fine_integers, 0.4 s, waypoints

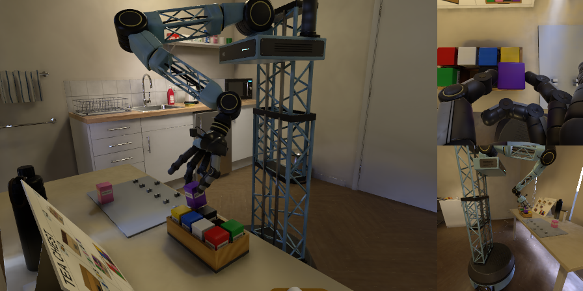R 435 319 156, 52 22 -83, 30 -95 -6, 42, tips 0 -32 176, 30 115 165, 0 34 180, -30 -26 119. Base. Camera 648 1060 481, -35 -90 -25, -93 37 -2
43525,31866,15647,-28399,-4157,-8556,4246,0,-3187,17607,3034,11534,16454,0,3389,17968,-3034,-2553,11894,0,0,0

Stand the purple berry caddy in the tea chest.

44117,31906,14097,-28385,-4107,-8312,2802,0,-2185,17348,3034,11602,16398,0,1945,17652,-3034,-2521,11907,24,-1,-2
